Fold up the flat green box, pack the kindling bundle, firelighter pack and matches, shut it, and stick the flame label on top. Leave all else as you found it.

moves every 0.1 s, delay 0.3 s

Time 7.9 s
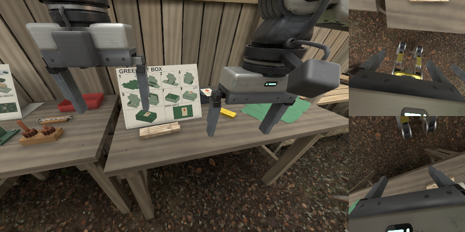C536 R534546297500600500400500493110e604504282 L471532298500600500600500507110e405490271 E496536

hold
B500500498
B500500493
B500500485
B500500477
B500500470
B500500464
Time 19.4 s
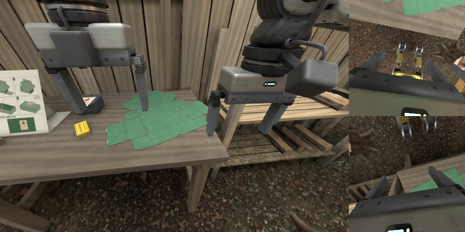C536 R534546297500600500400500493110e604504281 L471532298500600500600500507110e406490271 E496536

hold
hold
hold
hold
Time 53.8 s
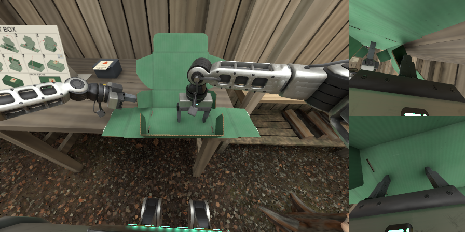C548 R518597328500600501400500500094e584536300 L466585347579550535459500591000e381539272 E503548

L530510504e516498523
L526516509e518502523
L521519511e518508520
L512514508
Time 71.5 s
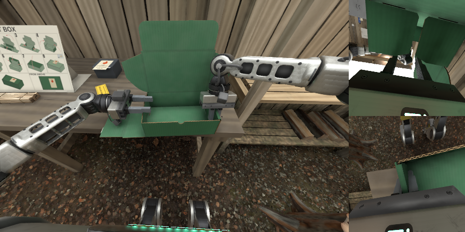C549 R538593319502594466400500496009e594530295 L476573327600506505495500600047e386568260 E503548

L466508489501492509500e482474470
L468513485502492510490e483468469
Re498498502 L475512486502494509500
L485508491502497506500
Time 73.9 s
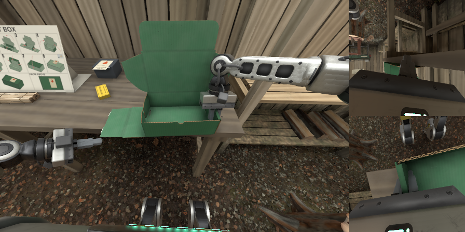C549 R538593319502594466400500496009e594530295 L433604310573550546460477589000e383566214 E503548

L504469503512517511500
L506472504512519512500
L507473505512520512500
L509475504512520511500
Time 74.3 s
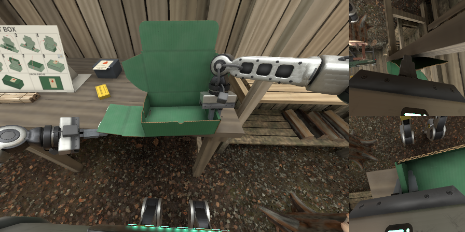C548 R538593319502594466400500496009e594530295 L436593312575552541477462590000e379562220 E503548

L511478504512520511500e489474526
L513480505512520510500e489467528
L513482505512520510500e490454528
L512482504512521510500
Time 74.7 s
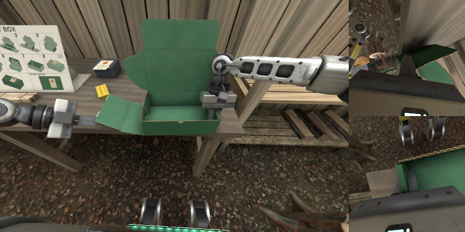C549 R537593319501594466400499497009e594530295 L439581314575560529512445583000e374552232 E503548

L511483504512519510500e500427526
L507489503508512507500e504459517
Le502488506
hold
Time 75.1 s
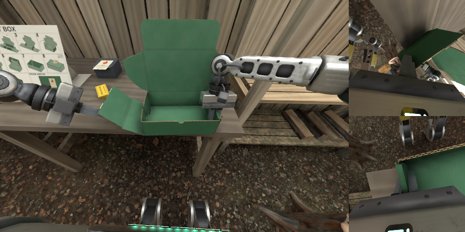C549 R538593319501594466400500496009e594530295 L444573316572568517545436562000e371525244 E503548

R501502499
hold
hold
hold
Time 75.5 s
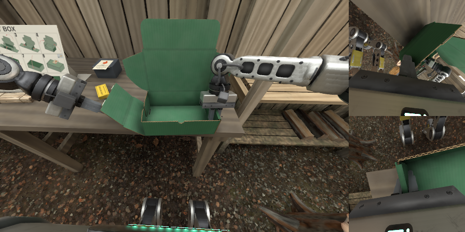C549 R538593319501594466400500496009e594530295 L446571316570570515552435556000e372522246 E503548

hold
hold
L500499500
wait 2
L499500500
L497500501500499500500e499502497
L496500501e499502497
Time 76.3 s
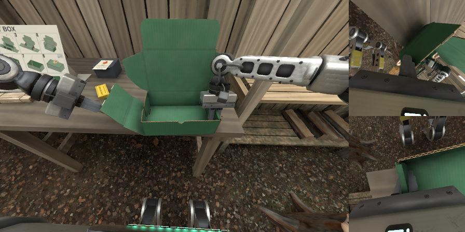C549 R538593319501594466400500496009e594530295 L446571316570570515552435556000e372522246 E503548

L497500500500499500500e499501496
L497500500500498500500e500500497
L496499500e499502495
L496499500500499500500e499501495
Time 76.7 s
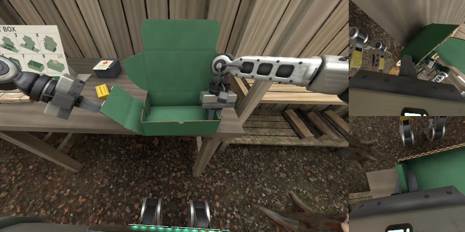C549 R538593319501594466400500496009e594530295 L445571316570570516552435556000e372523245 E503548

L496500500500499499500
L496500500500498499500
L497500500e500503498
L498500500e499509498
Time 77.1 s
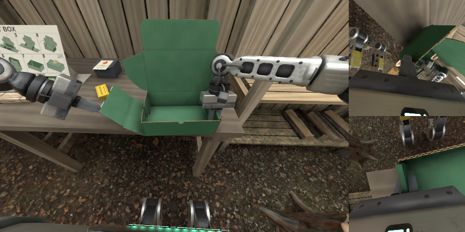C549 R538593319501594466400500496009e594530295 L443570316570569518550435558000e371524243 E503548

L498501500500499499500e499507497
Le499506498
hold
hold
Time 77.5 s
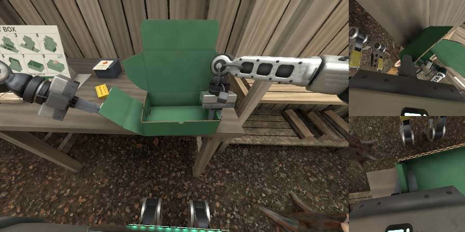C549 R538593319501594466400500496009e594530295 L442571316570569519549435558000e371526241 E503548

L501500500499500499500e499505501
L502500500e499507501
L503500501e500506502
L504500501501501500500e500504503
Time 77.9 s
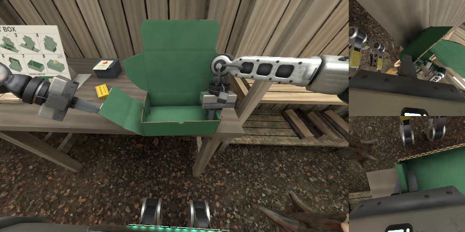C548 R538593319502594466400500496009e594530295 L441571316570568519548435559000e371528241 E503548

L504500500
L504501500500501500500
L504501500499502500500
L503500501e500504503
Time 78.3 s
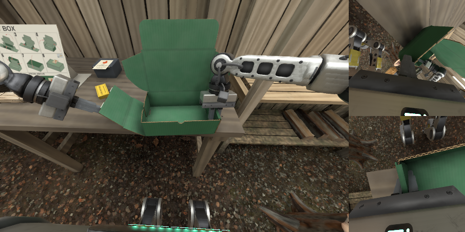C549 R538593319502594466400500496009e594530295 L443570316571568519548434558000e371529242 E503548

L503500501500501500500e500502503
L504501500500501501500e500503503
L503501500500502501500
L503500500e500504504
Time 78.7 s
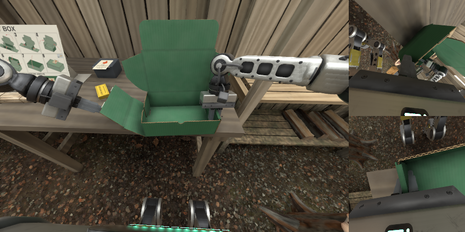C548 R538594319502594466400500496009e594530295 L444571316571568517549434557000e371532243 E503548

Le500500503
L502500501500501501500
hold
hold
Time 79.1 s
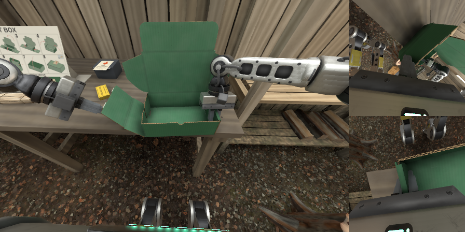C549 R538594319502594466400501496009e594530295 L445571316571569516551435557000e371533245 E503548

L501500500e499498501
Le499497501
Le499498501
Le499498501
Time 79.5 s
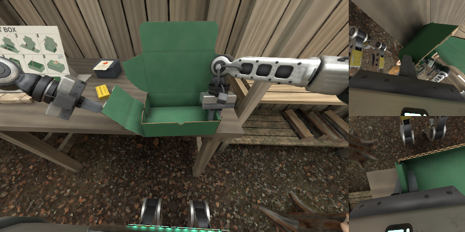C549 R538594319502594466400501496009e594530295 L446572316571569515552435556000e371534245 E503548

Le499498501
Le499499501
hold
hold
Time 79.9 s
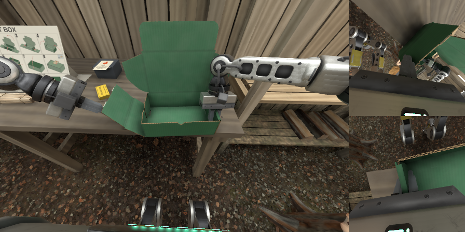C549 R538594319502594466400501496009e594530295 L446571316571569515552435556000e371533245 E503548

L509496501505508503500
L518492503509516506510
L521491504510519507507
L520491504511519507500
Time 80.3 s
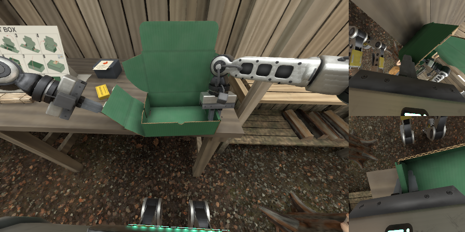C549 R538594319502594466400501496009e594530295 L446571316570570515553435555000e372534247 E503548

L520492503511519506505
L521492504510518506508
L523494504508514506500
L525496503506510506510
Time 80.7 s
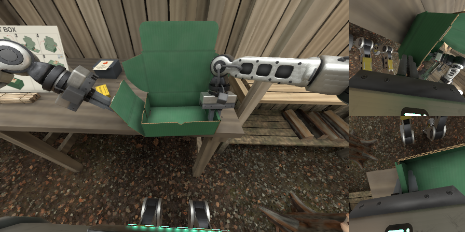C549 R538594319502594466400501496009e594530295 L456566318565576506573435521006e376541260 E503548

L527500503503505506500
L528504502500501507515
L523512500495501512500
L517518498490501517530
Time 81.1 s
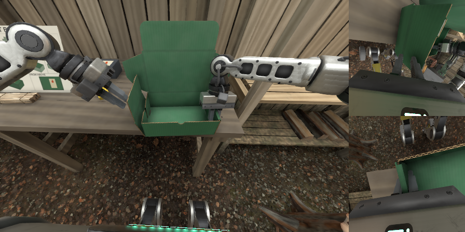C549 R538594319502594466400500496009e594530295 L465565319559581503581441504021e383544274 E503548

L510521497488501519500
L507521497488502519516
L505524497488503519500
L504526497488504518494e531498522
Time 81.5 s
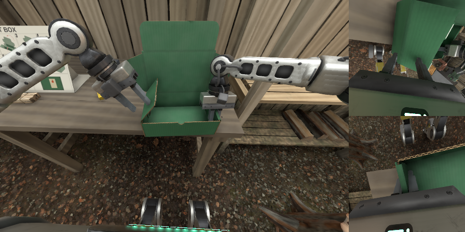C549 R538594319502594466400500495009e594530295 L475570319541591493591459507066e396545289 E503548

L499529497487505518500e526493518
L496529497488506518478e525489516
L494525499492506519500e525484515
L493519500496507519500e524482513
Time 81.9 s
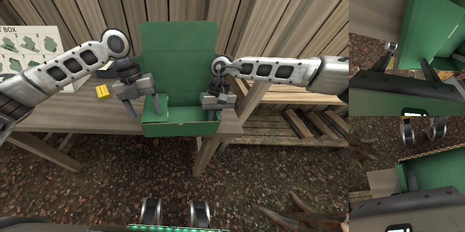C549 R538594319502594467400501495009e594530295 L477581318514596475599488507074e409543299 E503548

L496510501498504512500e517490508
L499504500e507497503
hold
hold
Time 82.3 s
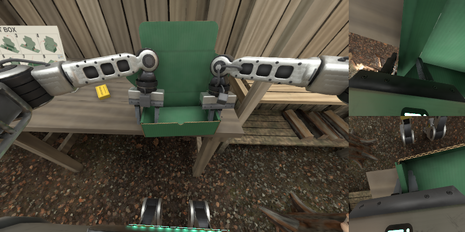C549 R538594319502594467400500495009e594530295 L474590317485592464599515498052e419537304 E503548

L496501499500500500488
L494501498500500500472e493494498
L494500499
L493501499500500501490
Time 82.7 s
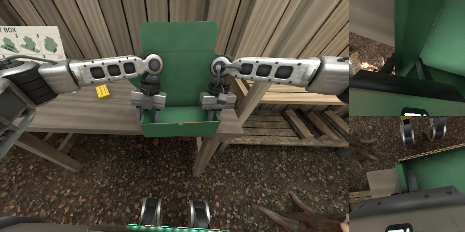C549 R538594319502594466400500495009e594530295 L474591317484592464599516498053e418537304 E503548

L495501499500500502490
L497501499500500502490
L498501500500500502490
L499501500500501502490
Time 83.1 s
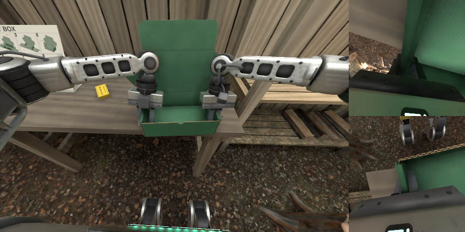C549 R537593319502594467400500495009e594530295 L472590317486592464599514499028e416535303 E503548

L500501500500501502491
L500501500500501502491
L500502500500501503491
L500502499500502503500
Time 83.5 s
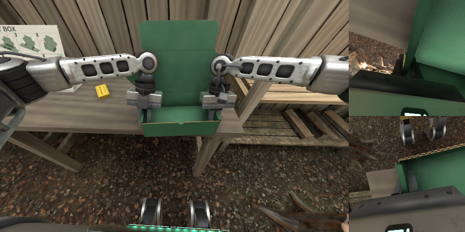C548 R538593319502594467400500496009e594530295 L472590317487592464599514500018e415535303 E503548

hold
hold
L500502500500501500507
L501504500500499497500
L501509499500500498500
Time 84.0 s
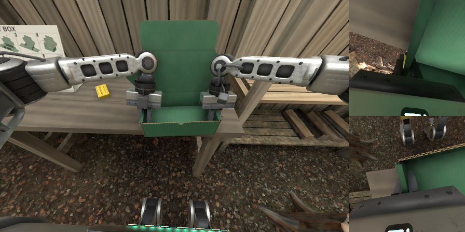C548 R538593319502594467400500495009e594530295 L472590317487592464599514500017e415535303 E503548

L501514499
L500517499
L500518500
L500520499
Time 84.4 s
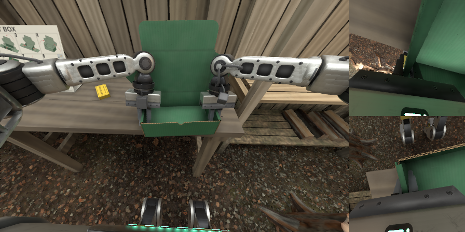C548 R538594319502594467400500495009e594530295 L472591317492593465600509501016e413537302 E503548

L500521498
L500520496
hold
hold
